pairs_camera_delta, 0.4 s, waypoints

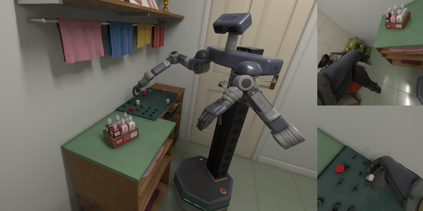R -188 -81 1407, -4 89 45, -88 -25 42, 25, tips 15 27 124, 24 66 125, 7 67 125, -10 40 66, -22 39 59. L 246 90 763, -4 89 45, 96 -9 26, 96, tips 15 12 123, 21 -106 124, 4 -106 125, -13 -107 122, -28 -104 102. Base. Camera 678, 4 -89 -45

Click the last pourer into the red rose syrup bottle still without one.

R: position x=+7 y=-11 z=+29 rotation rx=+0.0 ry=+1.5 rz=+0.7 grip=-1 thumb thumb_x=+0 thumb_y=+0 thumb_z=+0 index index_x=+0 index_y=+0 index_z=+0 middle middle_x=+0 middle_y=+0 middle_z=+0 ring ring_x=+0 ring_y=+0 ring_z=+0 little little_x=+0 little_y=+0 little_z=+0 | L: position x=+0 y=+0 z=+0 | base forward=+0 left=+0 turn_left=+0.0
